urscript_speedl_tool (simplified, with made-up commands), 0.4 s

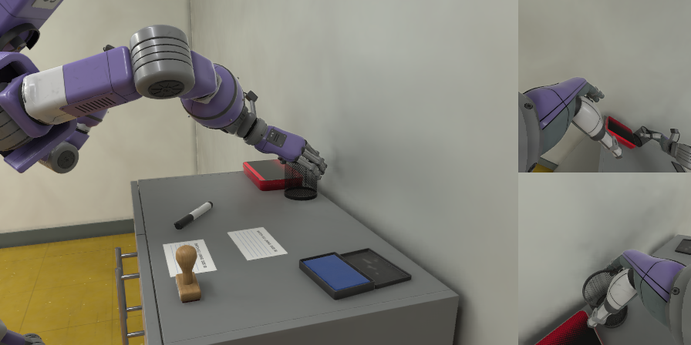R 103 281 1046, 41 71 57, 82 0 -57, 94, tips 15 -8 124, 21 101 126, 4 101 125, -13 101 122. L -270 129 1339, 66 34 -67, -72 4 -69, 96, tips 15 12 123, 21 -106 124, 4 -106 125, -13 -107 122. Camera 1262, 0 28 96, 100 0 0

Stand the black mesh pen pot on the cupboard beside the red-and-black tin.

right: speedl(in_tool([-0.001, 0.003, -0.054, 0.00, 0.00, 0.00]), a=5)
right: rq_move(0)
right: set_thumb([0.000, -0.017, -0.007])
right: set_index([0.000, 0.019, -0.007])
right: set_middle([0.000, 0.019, -0.005])
right: set_ring([0.000, 0.019, -0.002])
left: speedl(in_tool([0.000, 0.000, 0.000, 0.00, 0.00, 0.00]), a=5)
left: rq_move(0)
left: set_thumb([0.000, 0.000, 0.000])
left: set_index([0.000, 0.000, 0.000])
left: set_middle([0.000, 0.000, 0.000])
left: set_ring([0.000, 0.000, 0.000])
